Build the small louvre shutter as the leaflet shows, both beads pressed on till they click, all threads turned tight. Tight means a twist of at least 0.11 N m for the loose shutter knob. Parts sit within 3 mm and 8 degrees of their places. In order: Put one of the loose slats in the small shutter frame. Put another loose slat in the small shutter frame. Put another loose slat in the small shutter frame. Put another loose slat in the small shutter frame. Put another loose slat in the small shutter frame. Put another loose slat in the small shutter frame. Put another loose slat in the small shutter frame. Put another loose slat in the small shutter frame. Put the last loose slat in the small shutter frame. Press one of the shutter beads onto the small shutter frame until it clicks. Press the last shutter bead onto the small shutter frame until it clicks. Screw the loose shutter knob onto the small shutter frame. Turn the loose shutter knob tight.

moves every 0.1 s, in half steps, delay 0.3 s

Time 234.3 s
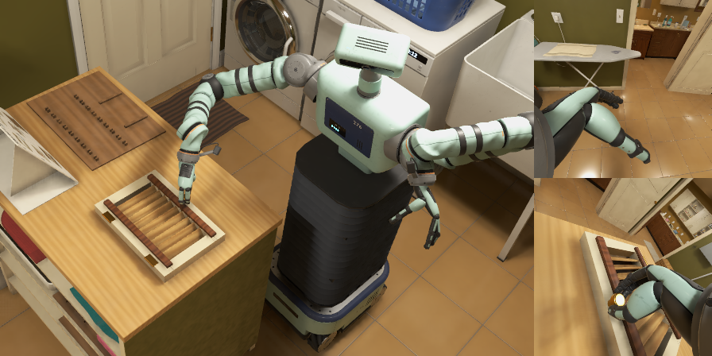C548 R474861553499600500484500401021t513521604i521553605m505555605e486832647 L612786474449569449417475550081t513510603i518411604m503411605e685748529

R502496501500406500500
R500494500500408500500i500502500m500501500
R500494500500418500500i499503500
R502494501500432500500
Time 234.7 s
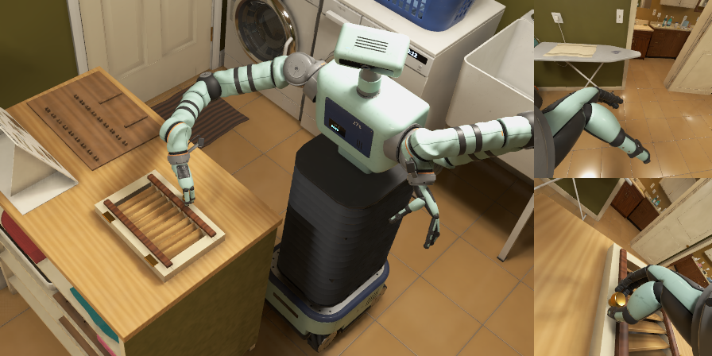C548 R474861553499600501539501408027t512518604i521557605m505559606e484827642 L612786474449569449417475550081t513510603i518411604m503411605e685748529

R502496501500460500500m500501500
R502496501
hold
hold
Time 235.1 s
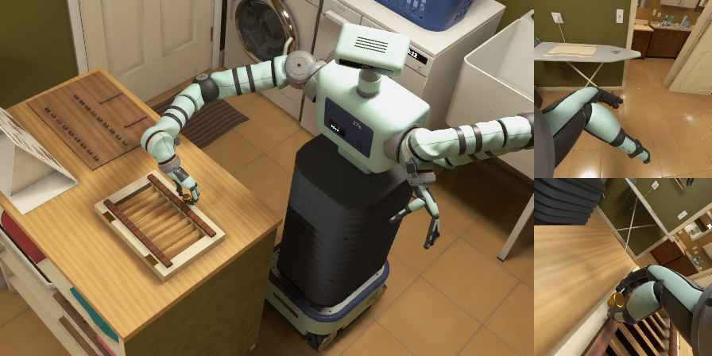C548 R474861553500600500585500447029t512518604i520559605m505559606e482818629 L612786474449569449417475550081t513510603i518411604m503411605e685748529

Rt500503500i500498500m500496500
R501498503t500505500i500495500m500494499
hold
Rt500504500i500495500m500495500
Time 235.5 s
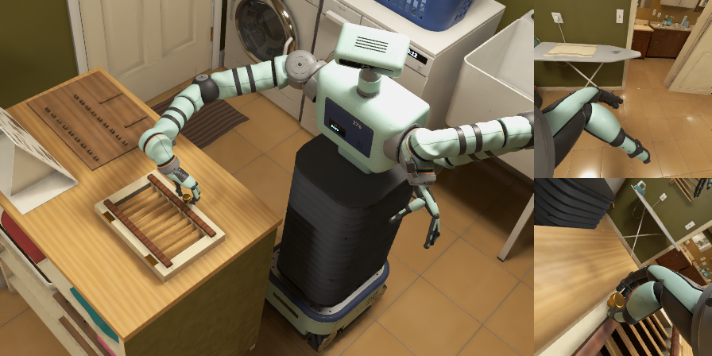C548 R474860553500600500588500452029t512518604i520560605m505560606e482817627 L612786474449569449417475550081t513510603i518411604m503411605e685748529

Rt500501500i500495500m500495500
R502496501500502500500t500499500i500497500m500501500
Rt501509498i500496499m500496498
R501498503t502520494i499492497m499492496
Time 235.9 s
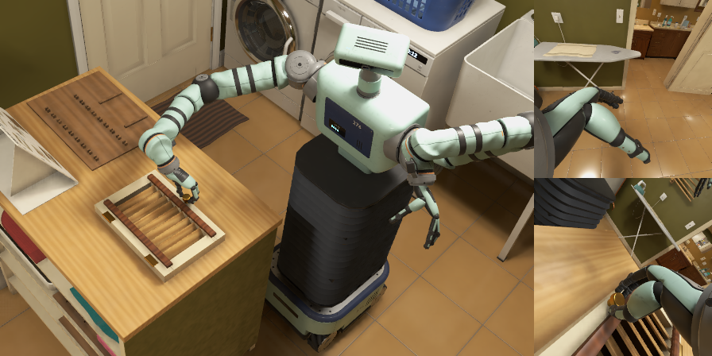C548 R474861553500600500588500452020t512522604i520555605m505555605e482818627 L612786474449569449417475550081t513510603i518411604m503411605e685748529

Rt503523492i498491496m499490495
R502496501500502500500t502517494i499492497m500492496
Rt502518494i499491497m500491496
R503496502499506502500m500491497
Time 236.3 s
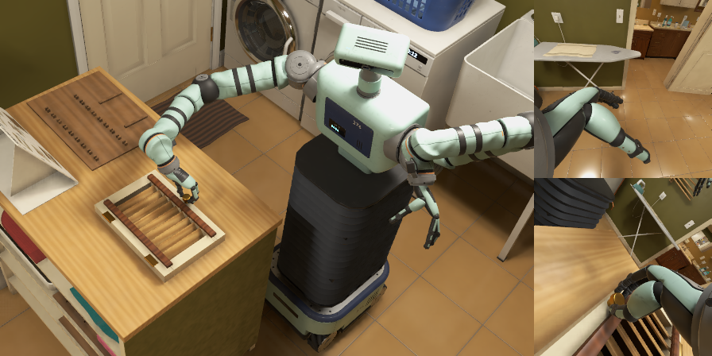C548 R474861553500600500587500451017t513524604i520553605m505554605e482818628 L612786474449569449417475550081t513510603i518411604m503411605e685748529

R503496502499518502500
R502496501500532500500
R501496503500550500500t503519493e505530537
R501498503500564500500t504520493i498491497m499490496
